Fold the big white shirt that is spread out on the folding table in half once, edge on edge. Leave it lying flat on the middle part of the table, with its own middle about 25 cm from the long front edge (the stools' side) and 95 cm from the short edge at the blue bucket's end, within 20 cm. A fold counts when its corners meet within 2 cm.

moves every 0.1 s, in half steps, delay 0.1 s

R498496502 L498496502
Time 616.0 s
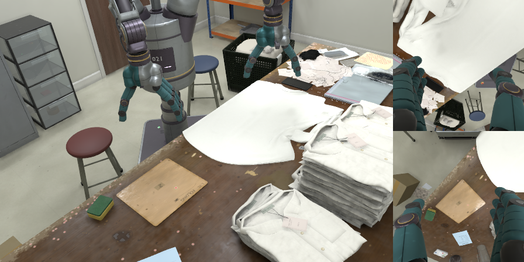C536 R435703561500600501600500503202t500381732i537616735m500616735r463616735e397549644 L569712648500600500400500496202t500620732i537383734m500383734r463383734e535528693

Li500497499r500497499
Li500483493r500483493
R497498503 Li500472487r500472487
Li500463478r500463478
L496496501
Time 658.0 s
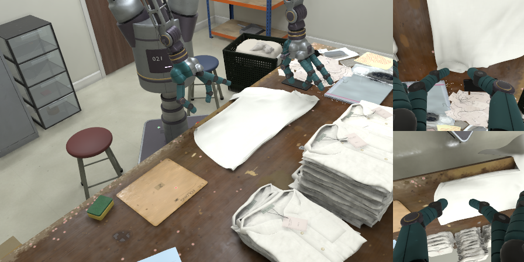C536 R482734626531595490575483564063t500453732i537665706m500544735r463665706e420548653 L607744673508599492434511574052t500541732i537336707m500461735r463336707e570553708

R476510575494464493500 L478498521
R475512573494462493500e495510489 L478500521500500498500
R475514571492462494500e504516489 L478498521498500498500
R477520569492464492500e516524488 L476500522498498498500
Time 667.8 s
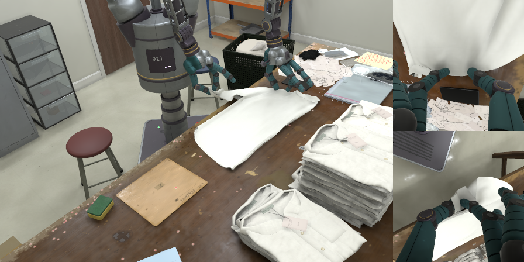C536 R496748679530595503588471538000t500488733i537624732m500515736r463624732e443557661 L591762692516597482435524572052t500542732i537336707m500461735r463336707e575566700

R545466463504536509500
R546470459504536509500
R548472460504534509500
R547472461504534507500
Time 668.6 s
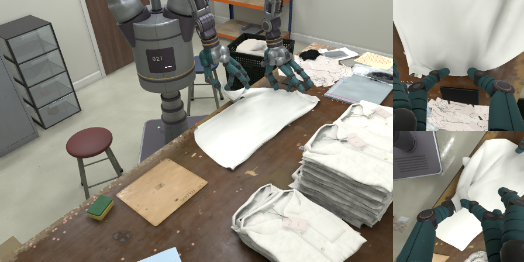C536 R513736664518598500598482490000t500488733i537624732m500515736r463624732e459548687 L591762692516597482435524572052t500542732i537336707m500461735r463336707e575566700

R498498498
Lt500502501
R498496500
hold
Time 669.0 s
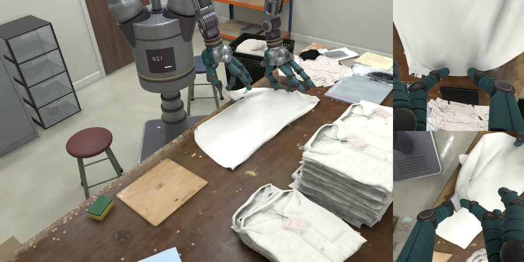C536 R514736663517599499598483486000t500488733i537624732m500515736r463624732e461548690 L591762692516597482435525572052t500541731i537336707m500461735r463336707e575566700

hold
R499498504 Lt500502502
hold
hold
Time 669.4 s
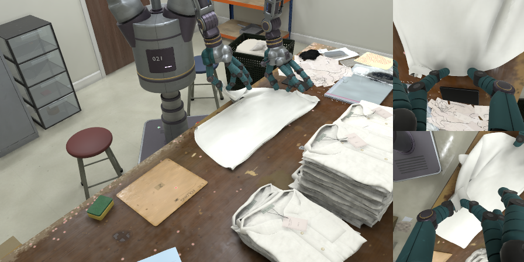C536 R514736664517598499598483487000t500488733i537624732m500515736r463624732e461548691 L591762692516597482435525572052t500541731i537336707m500461735r463336707e575566700

hold
Lt500503501
hold
hold
hold
hold
hold
hold
hold
hold
hold
hold
hold
hold
hold
hold
Lt500503501
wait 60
R502496498
R521500483500504500500
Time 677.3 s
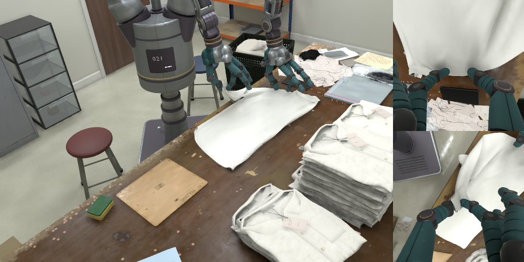C536 R514736664517598499598483486000t500488733i537624732m500515736r463624732e461548691 L591762692516597482435524572052t500541732i537336707m500461735r463336707e575566700

R544504468500508502500
R567508452500512502500e556550530
R577512444500514502500
R583520440498514502500
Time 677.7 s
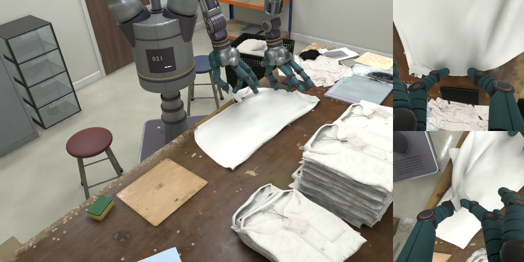C536 R524738656515599499597485480000t500488733i537624732m500515736r463624732e467553694 L591762692516597482435525572052t500541732i537336707m500461735r463336707e575566700

R581528443498514502500
R582538447498512498500
R579544449497512495500
R572550455495510495500
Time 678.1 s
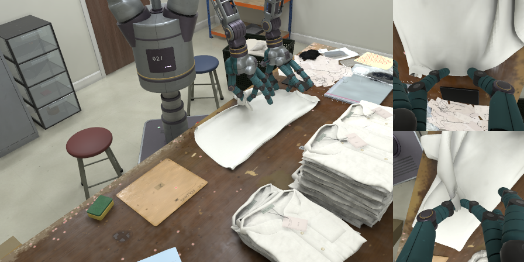C536 R541745645511599500595489471000t500488733i537624732m500515736r463624732e479570697 L591762692516597482435524572052t500541732i537336707m500461735r463336707e575566700

R565550463495508495500
R553542474496506493500
R538530479496506493500e513556495
R520516487
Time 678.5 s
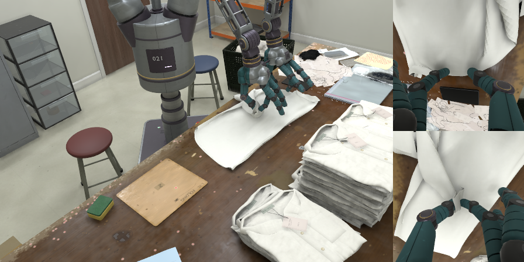C536 R553755637511599498593489466000t500488733i537624732m500515736r463624732e485589696 L591762692516597482435524572052t500541732i537336707m500461735r463336707e575566700

R506504499
hold
hold
hold
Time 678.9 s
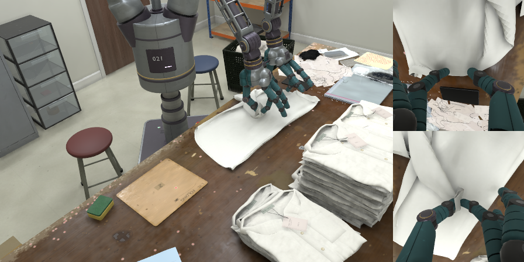C536 R555756636513599497593487465000t500488733i537624732m500515736r463624732e486592696 L591762692516597482435525572052t500541732i537336707m500461735r463336707e575566700

hold
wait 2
R494500508504498499500
R489502513509496496500
R483506516511494495500
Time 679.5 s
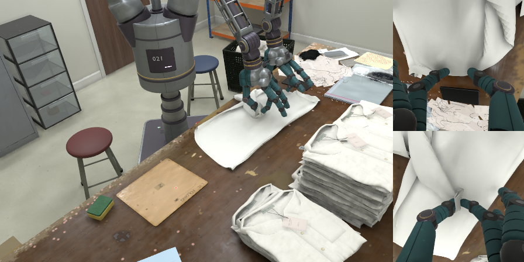C536 R555757637514599499593486465000t500488733i537624732m500515736r463624732e485591693 L591762692516597482435524572052t500541732i537336707m500461735r463336707e575566700

R483504516513492493500
R484504520515492495500
R483504516515494495500
R484506518515494495500
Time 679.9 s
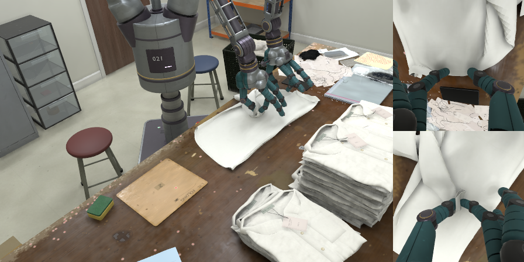C536 R552758640518598507594485469000t500488733i537624732m500515736r463624732e481589686 L591762692516597482435524572052t500541732i537336707m500461735r463336707e575566700

R484504520515494495500
R486504518513494495500
R489502513509494496500
R492500508
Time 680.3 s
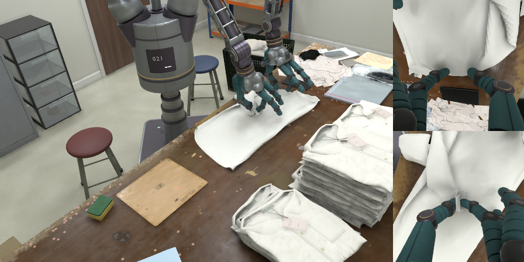C536 R550759644521596517595485472000t500488733i537624732m500515736r463624732e476590677 L591762692516597482435524572052t500541732i537336707m500461735r463336707e575566700

R497498503503500497500
hold
R498498500
hold
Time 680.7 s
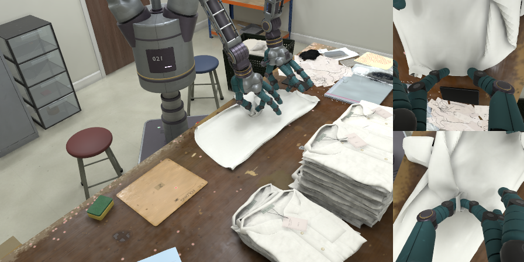C536 R549760645522596519595483473000t500488733i537624732m500515736r463624732e474590674 L591762692516597482435524572052t500541732i537336707m500461735r463336707e575566700

hold
R500496500t500524488i500501499m500464482r500501499
R503496495t500508493i500512494m500481489r500512494
R508496488t500481498i500526485m500511497r500526485
R513496483t500466499i500536477m500530499r500536477
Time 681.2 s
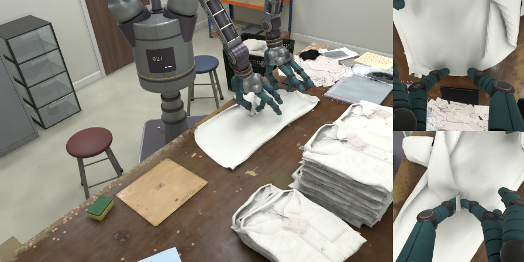C536 R549759644522596520595483473000t500487733i537627731m500515736r463627731e474591674 L591762692516597482435525572052t500541732i537336707m500461735r463336707e575566700

R517496476t500465500i500529480m500536500r500529480
R524496468t500474500m500526501 Lt500504502
R528496461t500488500m500509500
R531494456
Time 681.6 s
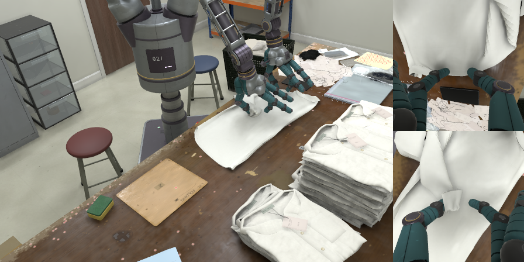C536 R553759639522596520595484473064t500455732i537663708m500546734r463663708e475595673 L591762692516597482435525572052t500541732i537336707m500461735r463336707e575566700

R528484451i500502498r500502498
R517474447498498498500e499538488 L500502502
R491456449493492497500e494496491 L500500502
R463442453489484498500i500503497r500503497 L500496502t500503501
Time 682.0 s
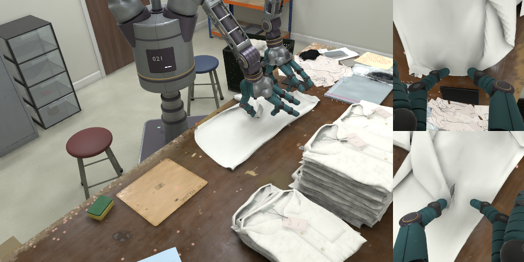C536 R558756627521596520595485474069t500450732i537662709m500547734r463662709e475603671 L591762692516597482435525572053t500542732i537336707m500461735r463336707e575566700

R431436458485478499500 L500484502
R410442465484476504500 L498472502
R394460475485476505500 L497456503t500500499
R386476485488476509500i500504496 L498446502t500498499
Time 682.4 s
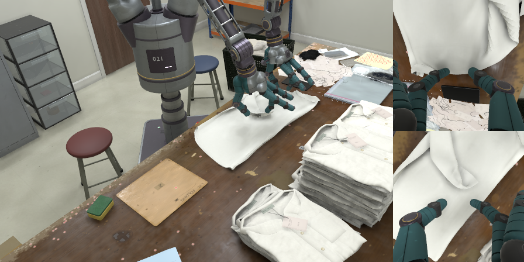C536 R547746619519597514598482489069t500450732i537661709m500547734r463662709e470589669 L591759692517597481435525572055t500544733i537336707m500461735r463336707e574563702

R381488490488476511500e482452502 L502444500
R381490492488478511500e485456505 L506452499
R382492494490478512500 L510462498
R382494494490478512500 L508474498
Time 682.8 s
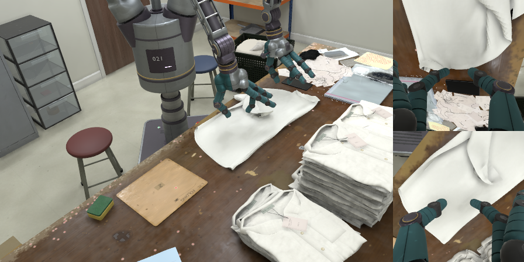C536 R521743616514599507599486509069t500450732i537661710m500547734r463661709e461571668 L592748692518597481435526572053t500543732i537336707m500461735r463336707e569552707

R384506493490478512500 L506484499
R387518497490480512500
R396532501495482513500e501508496
R410540502497484513500
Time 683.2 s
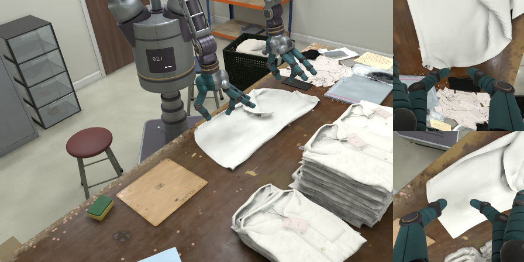C536 R500745614508600502597492524069t500450732i537661710m500547734r463661709e455566665 L593746691517597481435526572053t500542732i537336707m500461735r463336707e568550709

R429538502496486511500
R447530502498490509500
R472514502r500504496
R488504503499498504500
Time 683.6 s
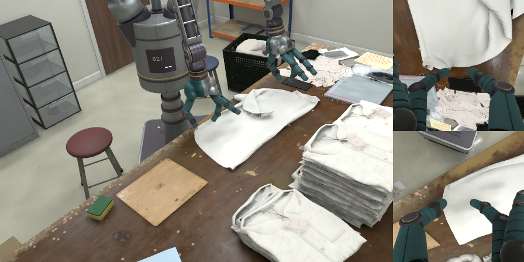C536 R485753614502600500594498534069t500450732i537661710m500547734r463661709e454568663 L593746691517597481435526572053t500542732i537336707m500461735r463336707e569550709

hold
hold
R506506501500508500500
R514516497500514498500
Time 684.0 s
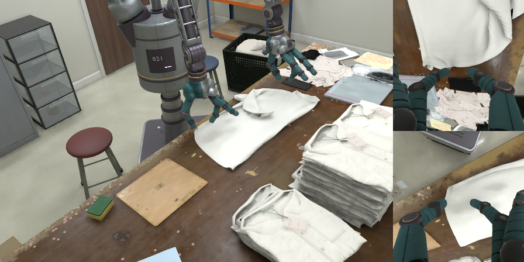C536 R484754614500600500594500535069t500450732i537661710m500547734r463661710e455569663 L593746691517597481435526572053t500542732i537336707m500461735r463336707e569550709

R520524496502518498500
R520526496502518498500
R516530496500514498500
R510532498497510497500
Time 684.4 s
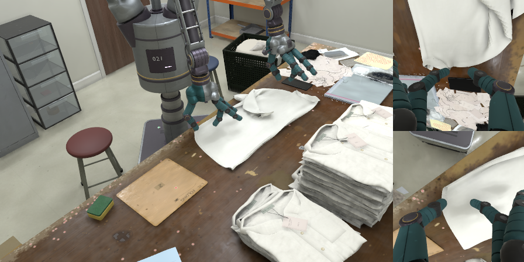C536 R488758613501600501597499524069t500450732i537661710m500547734r463661710e458575663 L593746691517597481435526572053t500542732i537336707m500461735r463336707e569550709

R502528502
R498520502
R498510502500498498500
R498504502
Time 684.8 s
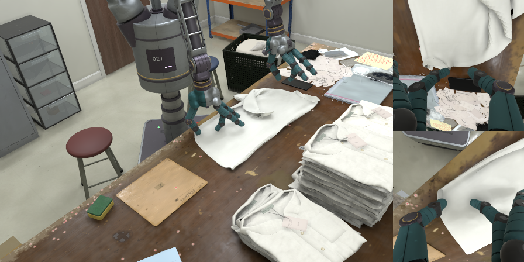C536 R489765613502600500598498519069t500451732i537661710m500547734r463661710e460580661 L593746691517597481435526572053t500542732i537336707m500461735r463336707e569550709

hold
Rm500500501
Rt500502500i500503497m500498500r500503497
R500504502t500504500m500496500
R503504503m500496500
